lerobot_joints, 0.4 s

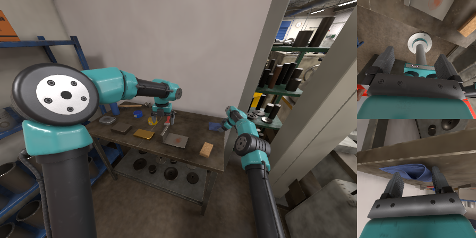R joints 1 72 29 12 62 97, 903 -217 27, 31 48 -82, -94 31 -17, 66. L joints -19 24 96 -20 68 28, 588 185 270, 0 0 -100, 0 -100 0, 94. Camera 57 14 659, 81 13 -57, 16 -99 0
{"right_j1.pos": 0.8, "right_j2.pos": 71.8, "right_j3.pos": 29.0, "right_j4.pos": 11.6, "right_j5.pos": 61.6, "right_j6.pos": 97.4, "right_grip.pos": 70, "left_j1.pos": -19.3, "left_j2.pos": 23.7, "left_j3.pos": 96.4, "left_j4.pos": -20.4, "left_j5.pos": 68.1, "left_j6.pos": 28.3, "left_grip.pos": 100}

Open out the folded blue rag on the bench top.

{"right_j1.pos": 0.7, "right_j2.pos": 71.5, "right_j3.pos": 28.8, "right_j4.pos": 11.5, "right_j5.pos": 62.1, "right_j6.pos": 97.6, "right_grip.pos": 60, "left_j1.pos": -19.3, "left_j2.pos": 23.7, "left_j3.pos": 96.4, "left_j4.pos": -20.4, "left_j5.pos": 68.1, "left_j6.pos": 28.3, "left_grip.pos": 100}
